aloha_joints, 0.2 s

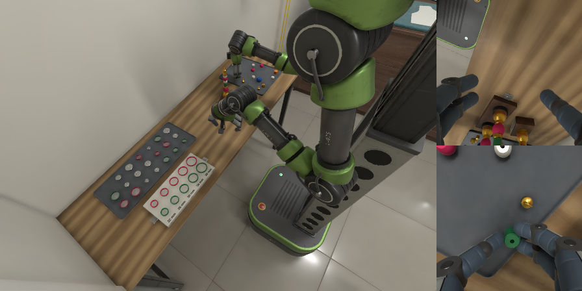R joints -6 9 92 -32 -77 -125, 568 -229 866, 1 1 -100, -67 75 0, 11, tips 0 -14 146, 12 14 147, -12 15 147. L joints -12 -25 135 -12 -69 -140, 376 144 936, 10 -25 -96, 93 37 0, 71, tips 0 45 145, 12 -43 146, -12 -43 147. Torso joints 683. Base. Camera 29 603 1629, 38 -42 -82, -82 -57 -8
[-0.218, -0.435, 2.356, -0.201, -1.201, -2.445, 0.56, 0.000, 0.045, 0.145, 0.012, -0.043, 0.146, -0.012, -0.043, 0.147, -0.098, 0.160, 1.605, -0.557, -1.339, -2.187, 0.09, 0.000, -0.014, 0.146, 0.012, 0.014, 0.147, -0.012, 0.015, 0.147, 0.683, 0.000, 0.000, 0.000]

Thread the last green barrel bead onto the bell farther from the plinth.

[-0.218, -0.437, 2.357, -0.201, -1.201, -2.445, 0.57, 0.000, 0.045, 0.145, 0.012, -0.043, 0.146, -0.012, -0.043, 0.147, -0.164, 0.093, 1.844, -0.522, -1.464, -2.328, 0.00, 0.000, -0.011, 0.144, 0.012, 0.012, 0.146, -0.012, 0.013, 0.147, 0.683, 0.000, 0.000, 0.000]
